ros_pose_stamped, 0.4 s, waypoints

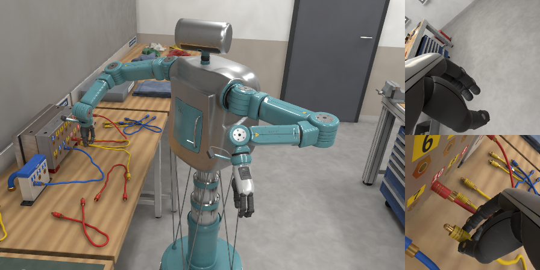R 415 -435 79, 17 5 -98, -67 -72 -15, 10, tips 14 32 124, 22 57 126, 1 57 125. L 273 503 236, 0 0 -100, -34 -94 0, 28, tips 15 -25 124, 21 -68 125, 4 -68 125. Base. Camera 903 1102 919, -55 -70 -45, -80 60 4
right_pose: {position: {x: 0.4150, y: -0.4347, z: 0.0792}, orientation: {x: -0.926, y: 0.368, z: -0.073, w: 0.054}}
right_gripper: {position: 0.0097}
right_thumb: {thumb_x: 0.0141, thumb_y: 0.0322, thumb_z: 0.1240}
right_index: {index_x: 0.0222, index_y: 0.0573, index_z: 0.1255}
right_middle: {middle_x: 0.0009, middle_y: 0.0565, middle_z: 0.1252}
left_pose: {position: {x: 0.2725, y: 0.5035, z: 0.2361}, orientation: {x: 0.985, y: -0.173, z: 0.002, w: 0.001}}
left_gripper: {position: 0.0282}
left_thumb: {thumb_x: 0.0149, thumb_y: -0.0250, thumb_z: 0.1241}
left_index: {index_x: 0.0210, index_y: -0.0681, index_z: 0.1253}
left_middle: {middle_x: 0.0043, middle_y: -0.0682, middle_z: 0.1249}
base: {forward: 0.0000, left: 0.0000, turn_left: 0.000}

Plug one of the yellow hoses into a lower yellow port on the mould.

right_pose: {position: {x: 0.4455, y: -0.4597, z: 0.0810}, orientation: {x: -0.922, y: 0.378, z: -0.057, w: 0.061}}
right_gripper: {position: 0.0000}
right_thumb: {thumb_x: 0.0201, thumb_y: 0.0717, thumb_z: 0.1038}
right_index: {index_x: 0.0187, index_y: 0.0299, index_z: 0.1115}
right_middle: {middle_x: 0.0045, middle_y: 0.0419, middle_z: 0.1174}
left_pose: {position: {x: 0.2727, y: 0.5037, z: 0.2362}, orientation: {x: 0.985, y: -0.173, z: 0.002, w: 0.001}}
left_gripper: {position: 0.0284}
left_thumb: {thumb_x: 0.0150, thumb_y: -0.0248, thumb_z: 0.1242}
left_index: {index_x: 0.0210, index_y: -0.0674, index_z: 0.1256}
left_middle: {middle_x: 0.0043, middle_y: -0.0683, middle_z: 0.1249}
